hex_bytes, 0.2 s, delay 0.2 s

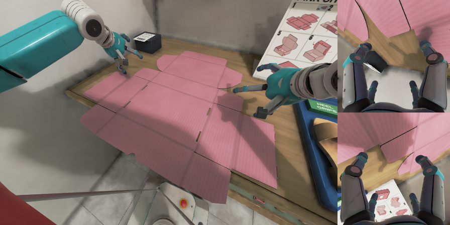R 276 228 268, 8 73 68, 2 -69 73, 126, tips 0 -74 121, 66 0 123, 0 66 123, -66 0 123. L -188 232 511, 14 72 68, -14 69 -71, 125, tips 0 73 121, 66 0 123, 0 -66 123, -66 0 123. Base. Head 22 51. Camera 307, 0 78 63, 100 0 0

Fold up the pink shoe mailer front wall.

92581080F8C292A5340D880080080080080080080080080080080080089A96170A7188338770D3800800800800800800800800800800800800800800800800800
